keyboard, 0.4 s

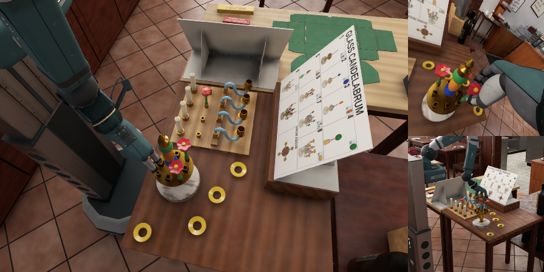R -162 554 274, 10 99 10, 66 1 -75, 25, tips 15 25 124, 21 65 125, 4 66 125. Base. Camera 799, -4 86 52, 100 5 0

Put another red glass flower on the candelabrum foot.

> a1 f4 w2 x15
